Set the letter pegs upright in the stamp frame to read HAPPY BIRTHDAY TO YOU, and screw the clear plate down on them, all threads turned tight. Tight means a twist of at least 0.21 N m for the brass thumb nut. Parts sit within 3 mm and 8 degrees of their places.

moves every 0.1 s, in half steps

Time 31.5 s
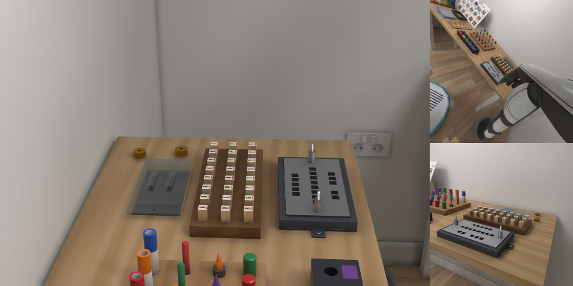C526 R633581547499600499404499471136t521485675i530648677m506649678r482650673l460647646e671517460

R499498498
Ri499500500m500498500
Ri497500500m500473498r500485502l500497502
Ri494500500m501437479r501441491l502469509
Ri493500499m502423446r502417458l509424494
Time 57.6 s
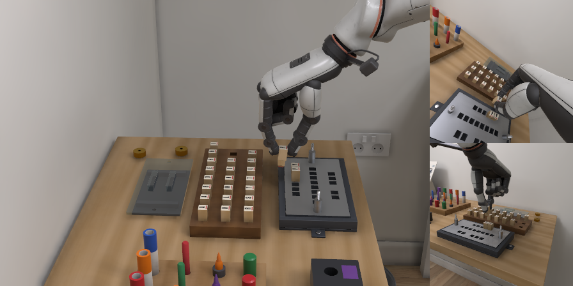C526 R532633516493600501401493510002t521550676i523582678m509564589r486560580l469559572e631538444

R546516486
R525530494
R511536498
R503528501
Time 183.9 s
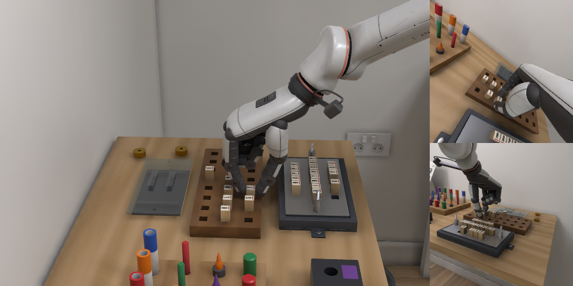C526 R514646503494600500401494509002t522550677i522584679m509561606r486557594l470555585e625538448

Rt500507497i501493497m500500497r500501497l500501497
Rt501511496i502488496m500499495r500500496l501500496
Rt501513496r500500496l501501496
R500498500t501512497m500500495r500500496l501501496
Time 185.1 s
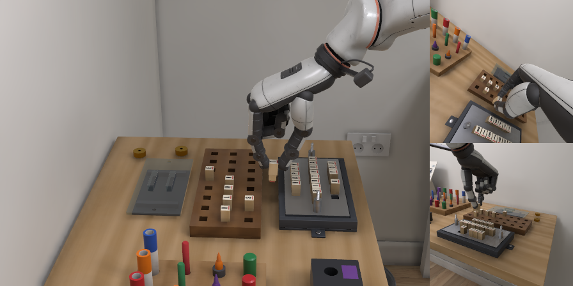C526 R527633503493600501401493509000t522551676i522583678m509562591r486558581l469559573e635538439

R601500497
R603502496m500502498r500502499l500501499
R592504498
R579508499
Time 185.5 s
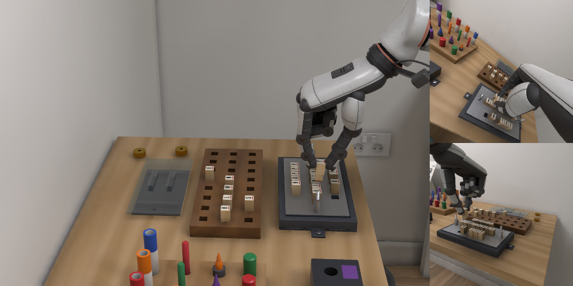C526 R548633502492600501401492509001t521551676i522583678m509564589r486560580l469560572e644540427

R553522498
R525534499
R507534500
R502526499
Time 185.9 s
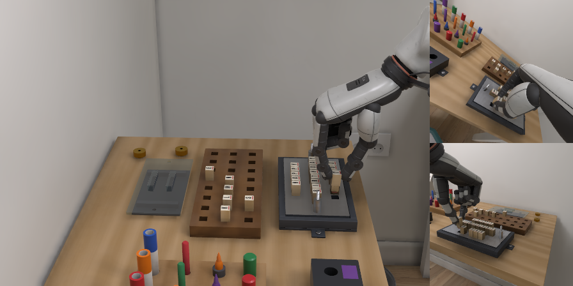C526 R553639502493600500401493509001t521551676i522583678m509564589r486560580l469560572e644540424

R502514499
hold
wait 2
R498502501
R498506501501500497500
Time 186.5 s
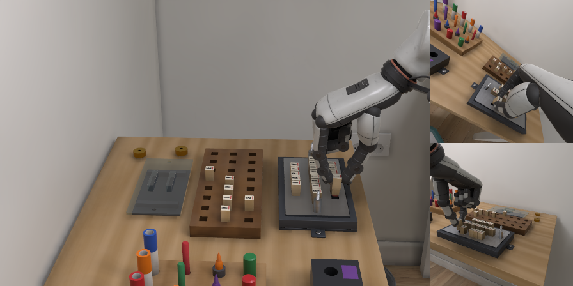C526 R553640502494600500401494509001t521551676i522583678m509564589r486560580l469560572e644540425

R499508503500500496500
R500510500
R500510500
R500510500
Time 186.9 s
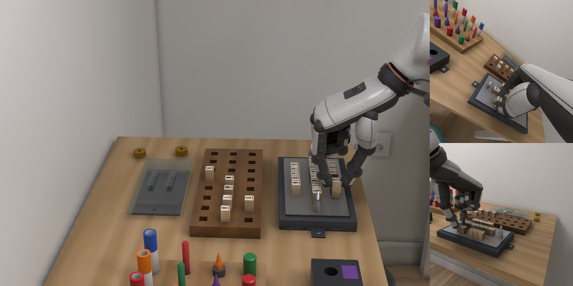C526 R553643502496600500400496509001t521551676i522583678m509564589r486560580l469560572e643540426

R500510500
R501510497
R501510497
R500508500
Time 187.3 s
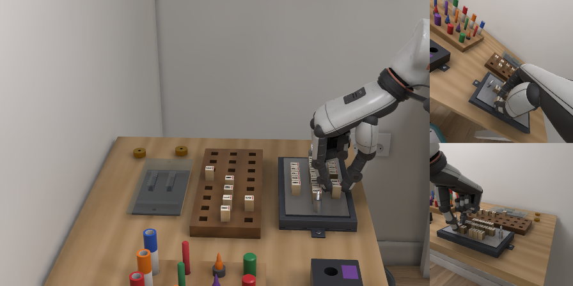C526 R553645502496600500400496509001t521551676i522583678m509564589r486560580l469560572e642539427

R500506500
R500504500
hold
hold
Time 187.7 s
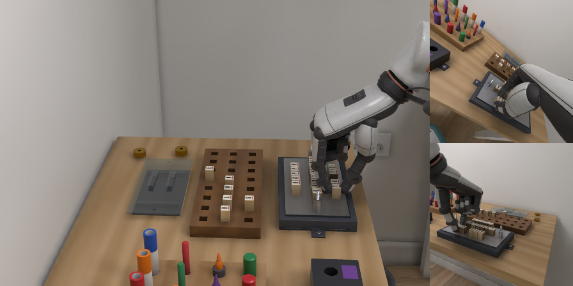C526 R553646502496600500401496509001t521551676i522583678m509564589r486560580l469560572e642539427

hold
Rt501506498i501494498
Rt500499500i500499500
Ri500501500
Rt500499500i500502500
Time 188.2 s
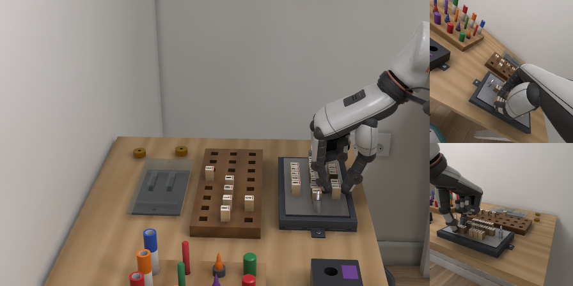C526 R553646502496600500401496509004t521549677i522584678m509564589r486560580l469560572e642539427

R500500500t500498500i500502500
Rt500498500i499503500
Rt500498500
Ri499504500
hold
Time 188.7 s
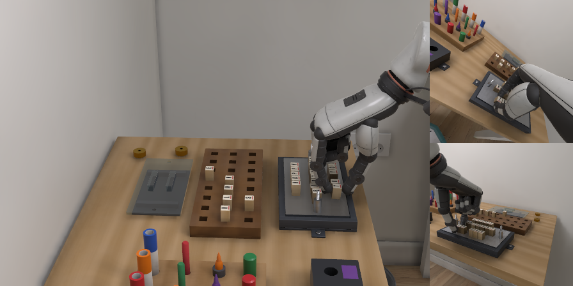C526 R554646502496600500401496509006t521547677i522585678m509564589r486560580l469560572e642539427

hold
Ri499505501
hold
Ri499505501
R498492501i499506501
R498478501
R496464500i499505501
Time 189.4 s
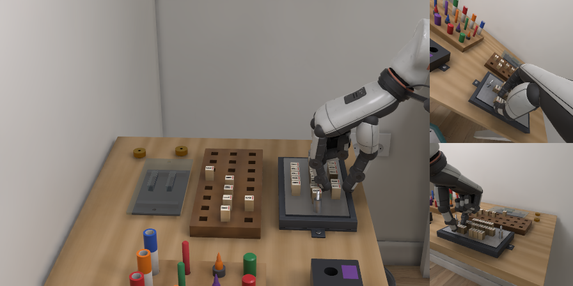C526 R554644503496600500401496509008t521547677i522589678m509564589r486560580l469560572e643540427

R491452501
R473456505t500499500i500498500m500499506r500499502l501498504
R444468513i500496500r500497509l500498504
R420484518m500499511l501497508
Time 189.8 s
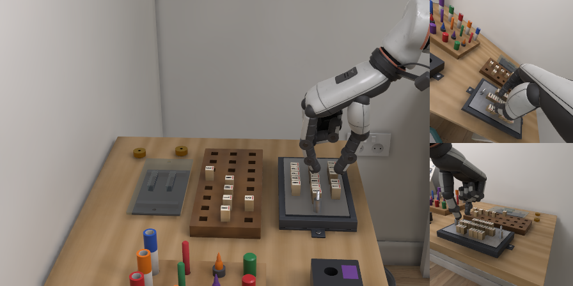C526 R547635504496600500400496509009t521546676i521590678m509563593r486559583l469558575e643539429

R406494519m499500507r500499505l500499505
R400500521500500500500m499501506r500500503l500500504
R400500521m500500503r500500503l501500502
R399500519501498502500m500500503l501500502
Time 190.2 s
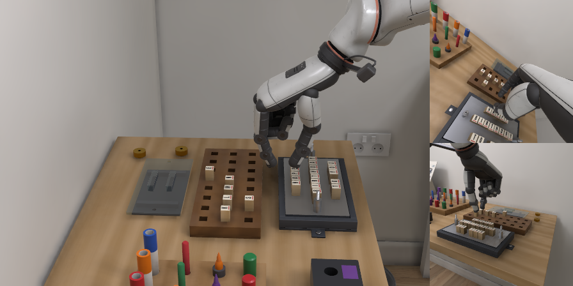C526 R527634508498600499400498509008t521546676i522587678m509563602r486557590l469557581e631538443

R398498520m500500503r500500503l501500502
R399498522m500500503r500500503l500500502
R400500521501500502500
R399500522l500499501
